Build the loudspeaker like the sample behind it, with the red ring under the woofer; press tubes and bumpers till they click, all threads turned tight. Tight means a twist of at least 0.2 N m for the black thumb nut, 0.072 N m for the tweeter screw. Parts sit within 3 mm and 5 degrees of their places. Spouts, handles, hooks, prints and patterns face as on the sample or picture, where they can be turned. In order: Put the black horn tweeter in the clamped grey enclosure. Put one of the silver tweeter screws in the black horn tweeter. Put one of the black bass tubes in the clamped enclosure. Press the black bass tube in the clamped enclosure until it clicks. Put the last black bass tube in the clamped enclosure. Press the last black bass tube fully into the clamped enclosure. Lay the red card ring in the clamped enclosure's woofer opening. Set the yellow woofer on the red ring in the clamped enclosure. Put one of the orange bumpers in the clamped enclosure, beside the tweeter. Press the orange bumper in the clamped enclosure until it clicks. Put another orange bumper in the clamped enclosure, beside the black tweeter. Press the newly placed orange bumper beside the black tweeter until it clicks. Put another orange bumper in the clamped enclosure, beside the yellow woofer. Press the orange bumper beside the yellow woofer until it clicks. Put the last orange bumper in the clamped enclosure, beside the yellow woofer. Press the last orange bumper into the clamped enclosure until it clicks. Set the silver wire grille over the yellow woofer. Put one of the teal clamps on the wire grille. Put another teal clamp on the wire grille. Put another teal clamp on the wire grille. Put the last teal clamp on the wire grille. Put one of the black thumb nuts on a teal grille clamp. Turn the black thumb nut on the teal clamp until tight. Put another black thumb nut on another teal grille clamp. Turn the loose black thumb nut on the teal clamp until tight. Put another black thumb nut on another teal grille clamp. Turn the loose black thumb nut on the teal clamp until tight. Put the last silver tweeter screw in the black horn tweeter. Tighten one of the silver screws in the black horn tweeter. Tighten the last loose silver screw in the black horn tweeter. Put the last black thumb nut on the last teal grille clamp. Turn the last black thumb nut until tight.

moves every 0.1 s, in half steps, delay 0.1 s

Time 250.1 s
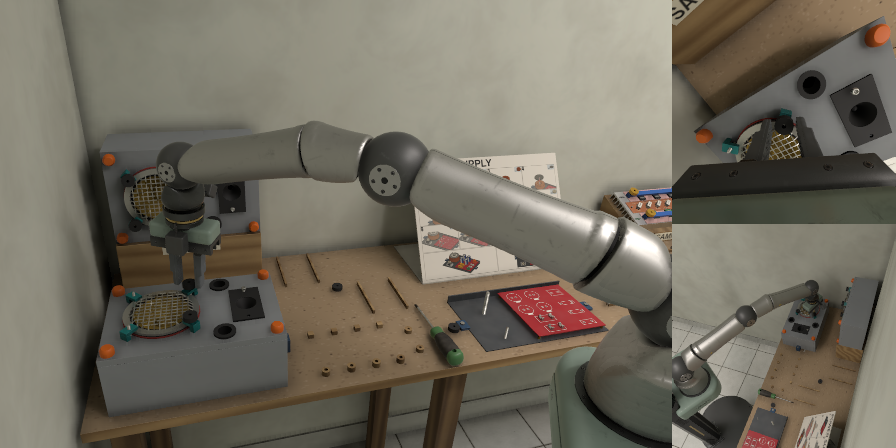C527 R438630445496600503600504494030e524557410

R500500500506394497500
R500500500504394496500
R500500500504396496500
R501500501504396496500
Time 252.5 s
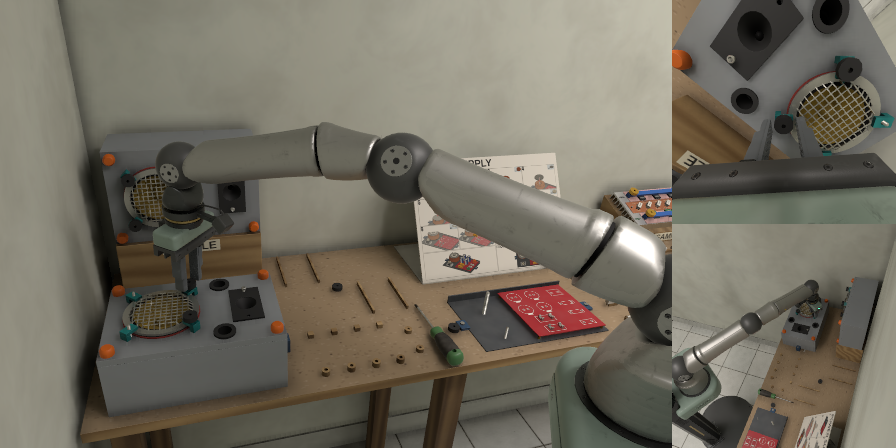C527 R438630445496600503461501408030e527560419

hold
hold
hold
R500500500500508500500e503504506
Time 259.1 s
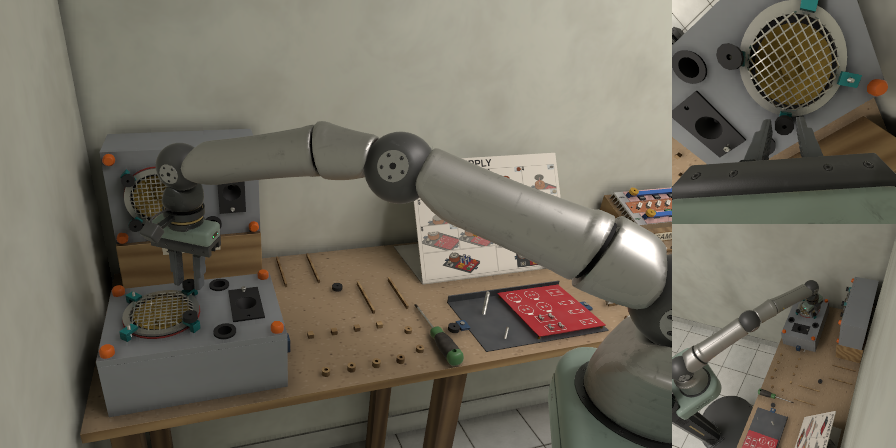C527 R438630445496600503400496502030e526559417

R500500500504394496500e507508513
R500500500504394499500
R501500501504394499500
R500500500504402496500
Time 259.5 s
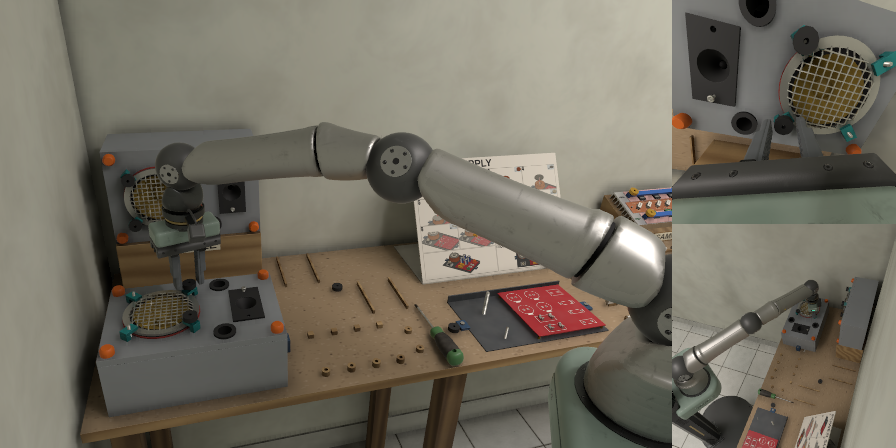C527 R438630445496600503423498436030e527560419

R499500499503440497500
hold
hold
hold
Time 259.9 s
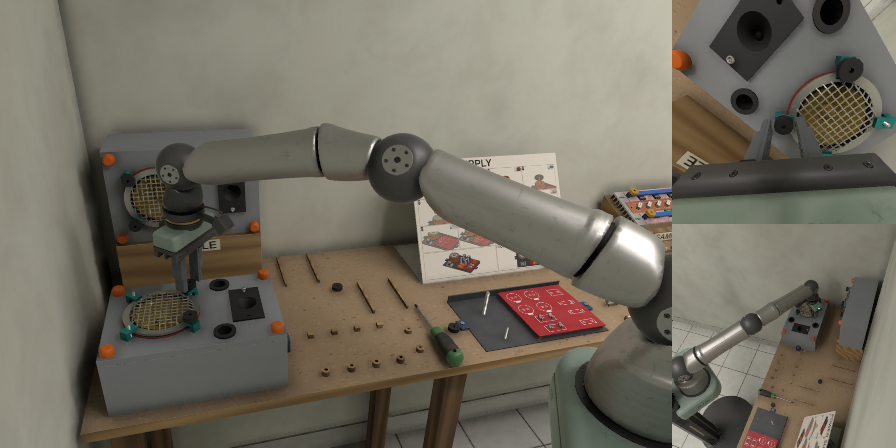C527 R438630445496600503461501408030e527560420

R500500500500500500470
hold
hold
hold
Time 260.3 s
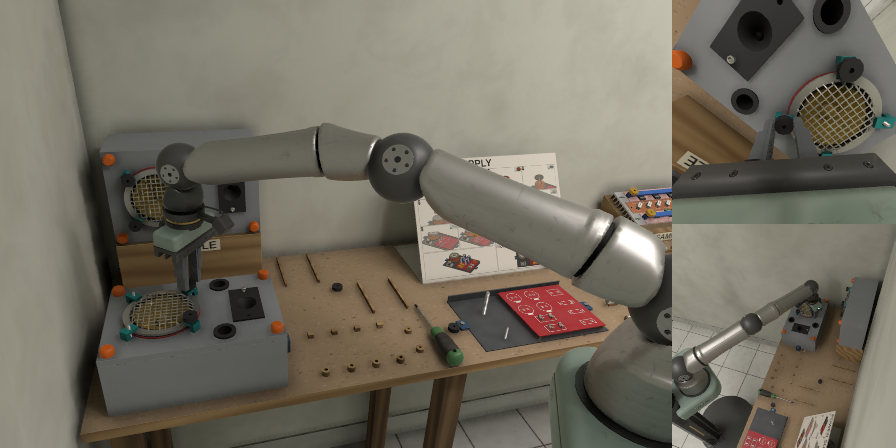C527 R438630445496600503461501408023e527560420

R500500500499508501500
R500500500499546501500
R500500500496586501500
R500500500494602503500
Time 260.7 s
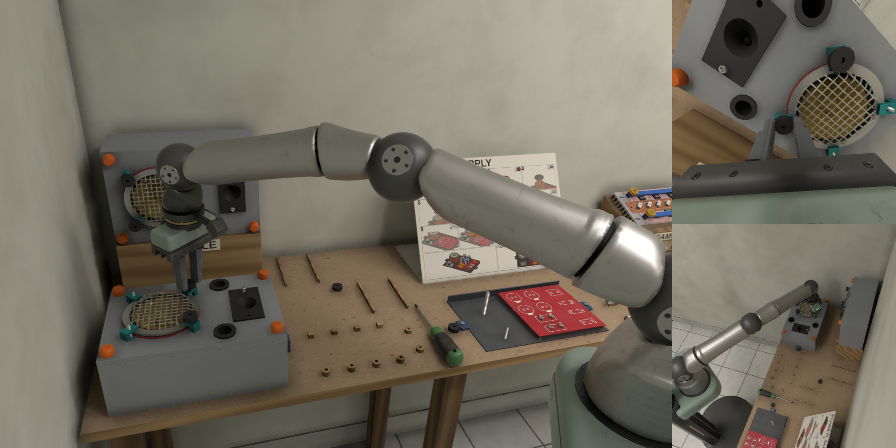C527 R438630445496600504432500427024e527560419

R500500500494604505500
R500500500494606505500
R500500500494606505500
R500500500496606504500
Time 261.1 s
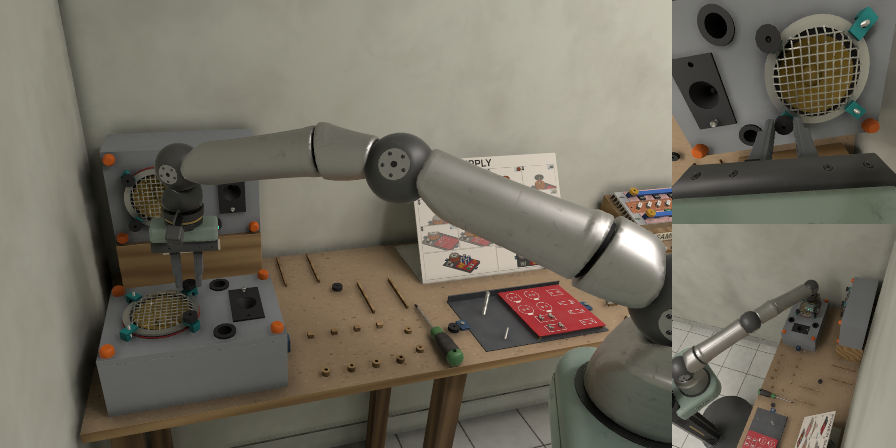C527 R438630445496600503400496499024e526559417

R500500500496606504500
R500500500494606505500
R500500500494606505500
R500500500496606504500
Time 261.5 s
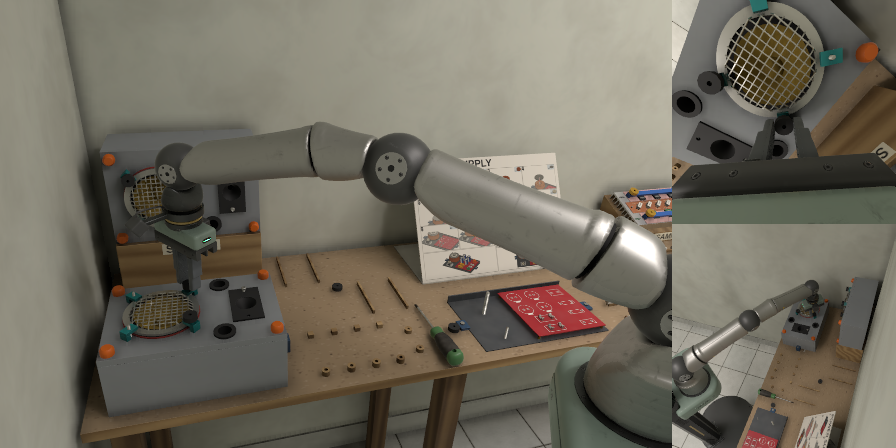C527 R438630445496600502431495573023e526559415

R500500500497606503500
R500500500497606503500
R501500499496606504500
R501500499494606505500
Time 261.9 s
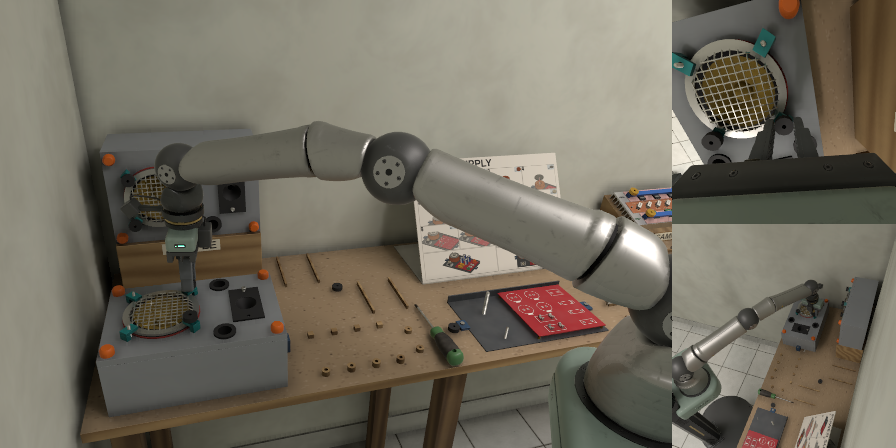C527 R438630445495600504506497600023e525557413

R501500499493606504500
R501500499493604501500
R501500499494604503500
R501500499493606504500
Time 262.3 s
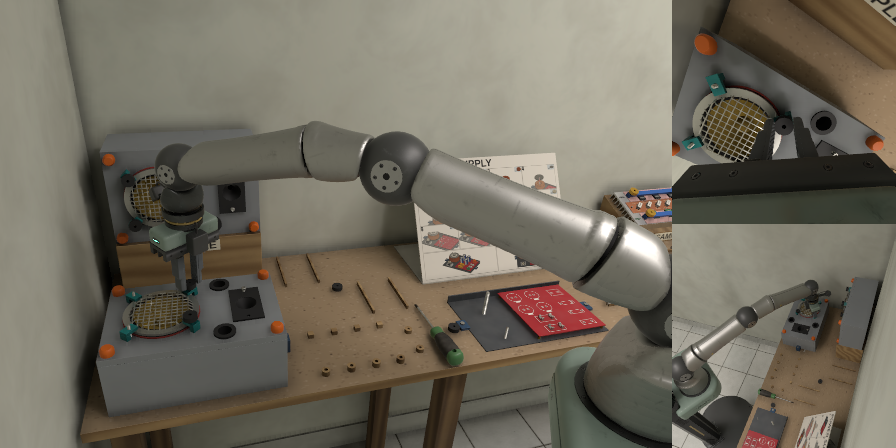C527 R438630445496600504577500564023e524557411

R501500499493606504500e503500500
R501500499494606505500
R501500499494606505500
R500500500494606505500
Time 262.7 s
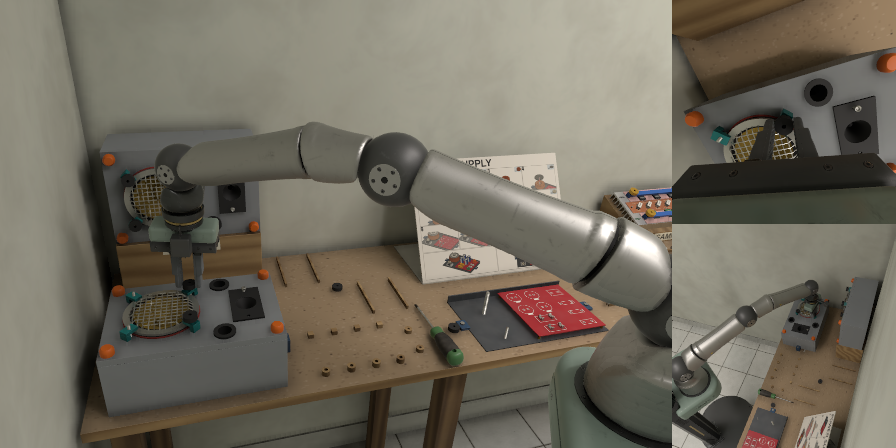C527 R438631445496600504600504498023e524557410

R500500500494606505500
R500500500494606505500
R500500500496606504500
R500500500496606504500
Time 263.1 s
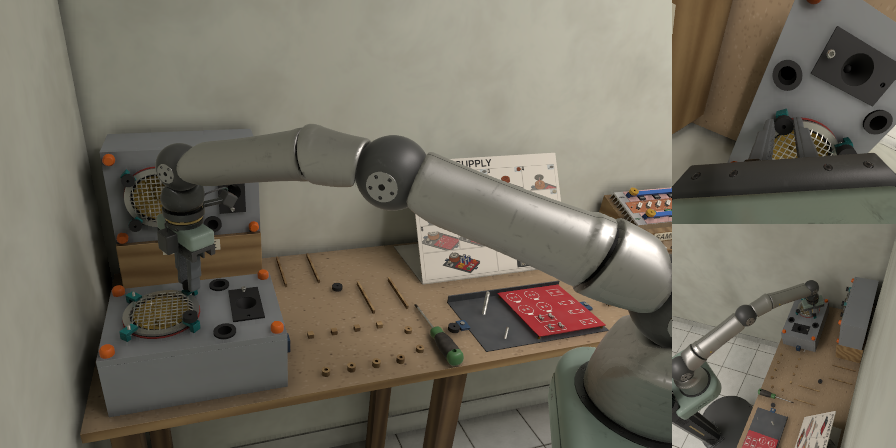C527 R438631445496600503558504419023e523558408

R500500500496606504500
R500500500496606504500
R500500500497598503510
R500500500497560500507
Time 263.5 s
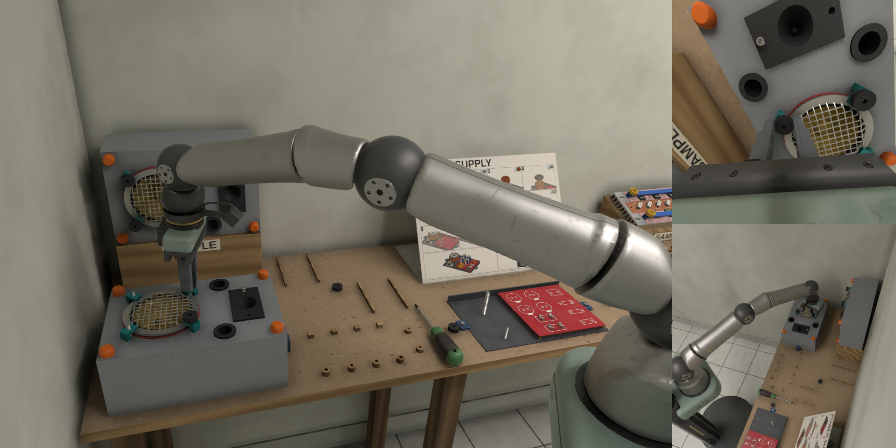C527 R438631445495600504483503402025e522557405

R500500500497520500500
hold
hold
hold
hold
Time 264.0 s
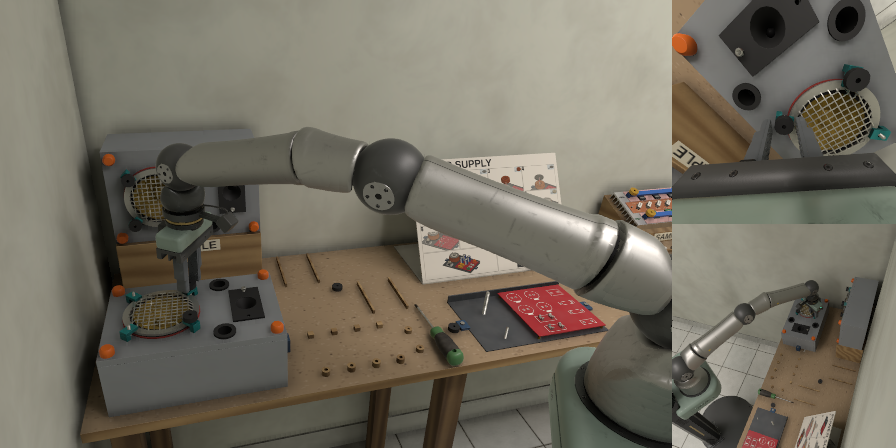C527 R438631445496600503474502403030e522558406

R500500500501454499500
R500500500504408499500
R500500500506396497500
R501500499504396496500
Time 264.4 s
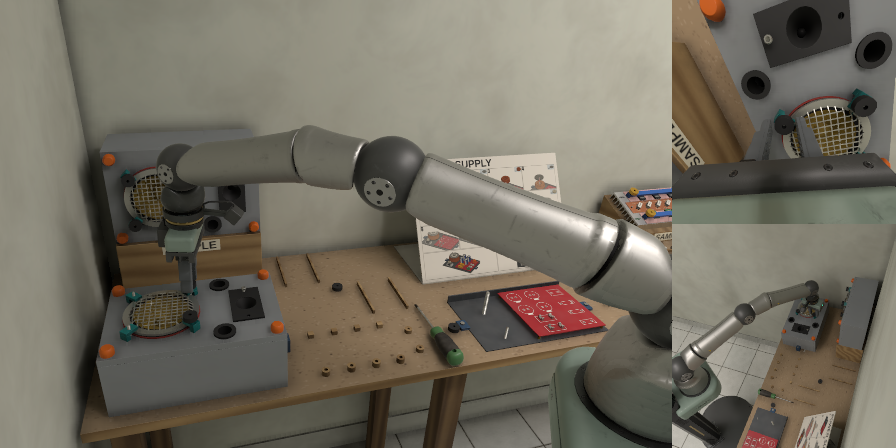C527 R438630445495600503528504404030e522557407

R500500500504394496500
R500500500504394496500
R500500500504394496500
R500502500503394497500
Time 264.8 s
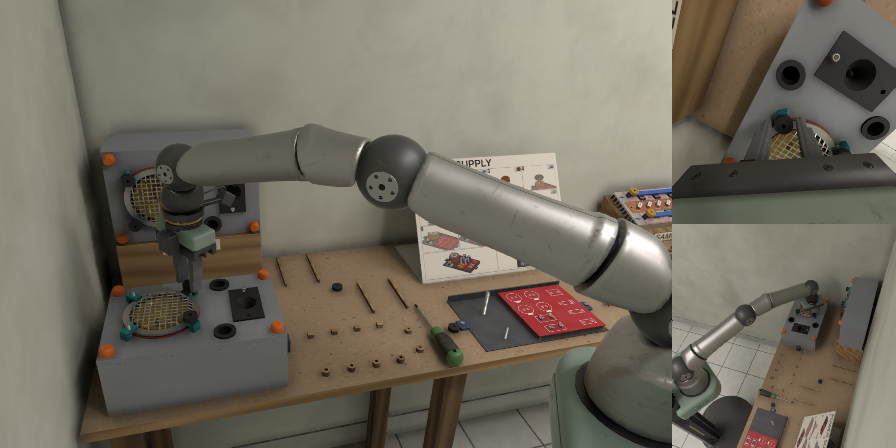C527 R438631445496600503590505456030e523558409

R500500500503396497500
R500500500506394497500
R500500500506394497500
R500500500504394496500
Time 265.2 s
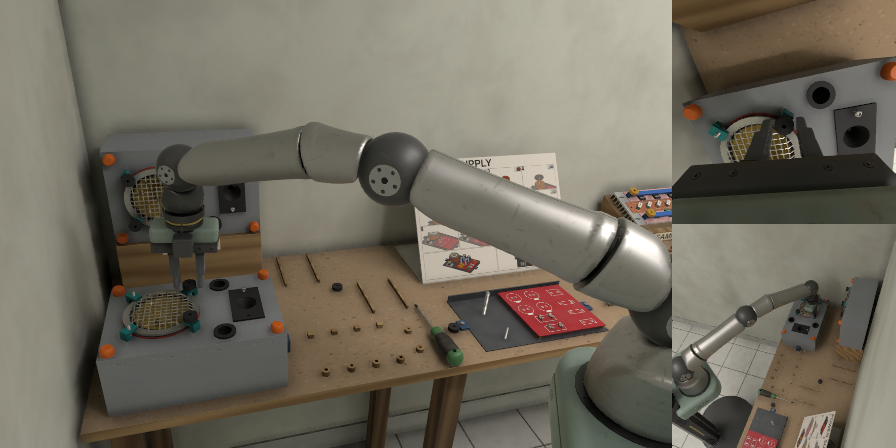C527 R438631445496600503594503535030e524557410

R500500500504394496500
R501500499504394496500
R500500500503394497500
R500500500503394497500
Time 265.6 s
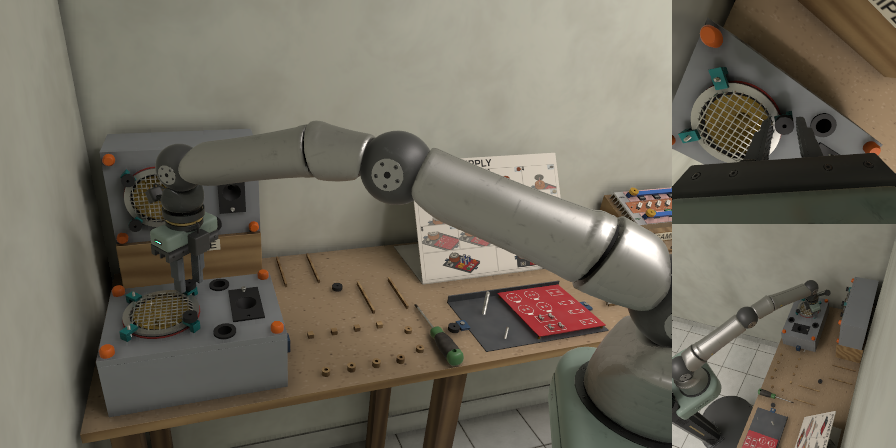C527 R438631445496600503538499593030e525558413

R500500500506394497500
R500500500506394497500e505502514
R501500501504396496500
R501500501504396496500
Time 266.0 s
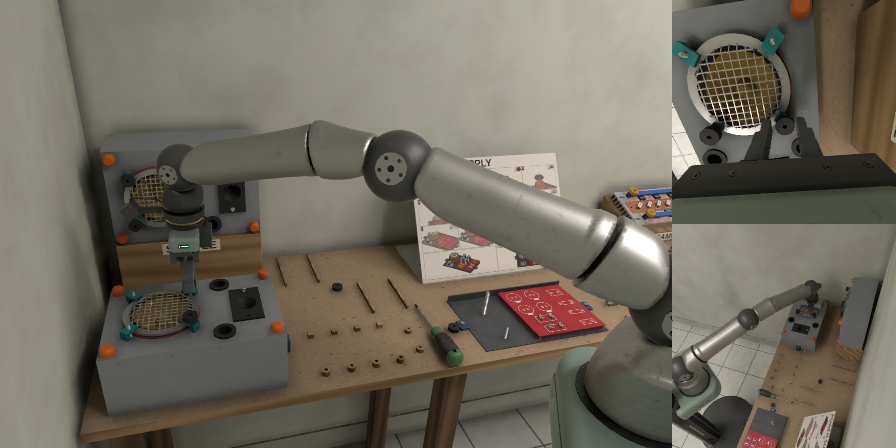C527 R438631445496600503458496591030e526558415

R499500499506394497500
R500500500506394497500
R500500500504394496500
R499498499503394497500
